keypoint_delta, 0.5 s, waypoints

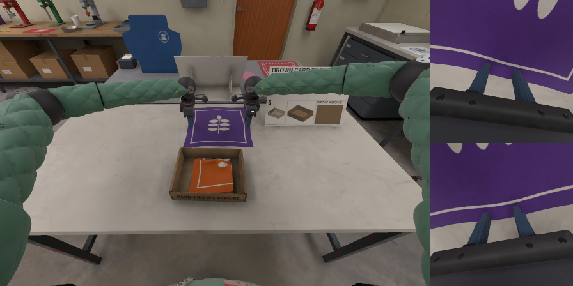R 179 571 722, 0 100 0, -2 0 100, 43. L -130 571 716, 0 100 0, 2 0 -100, 42. Base. Head 0 45. Camera 591, 0 71 70, 100 0 0

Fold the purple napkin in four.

R499508499501500506501500497 L499507499501500501501500501 B500500500 E500499
